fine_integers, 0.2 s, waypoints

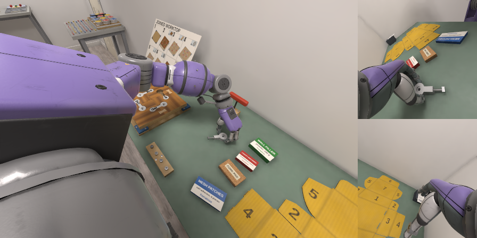R 277 -417 400, 0 0 -100, 99 -17 0, 96, tips 15 -12 123, 21 106 124, 4 106 125, -13 107 122. L 463 208 19, 0 0 -100, 4 100 0, 29, tips 15 -22 125, 24 -66 126, 6 -66 126, -10 -41 65. Base. Head 53 49. Camera 114 62 506, 39 52 -76, 80 -60 0
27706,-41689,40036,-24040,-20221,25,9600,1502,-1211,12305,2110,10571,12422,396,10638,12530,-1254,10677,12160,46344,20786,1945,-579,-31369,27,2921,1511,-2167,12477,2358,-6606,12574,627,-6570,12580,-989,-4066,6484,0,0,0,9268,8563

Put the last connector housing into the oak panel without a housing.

27702,-41693,40039,-24039,-20233,-13,9600,1492,-1200,12307,2113,10562,12425,393,10631,12533,-1256,10666,12164,46367,20988,5082,-376,-31433,-84,1421,1601,-3173,12280,2306,-6239,12508,620,-5998,12406,-987,-4069,5891,-55,45,0,9249,8563
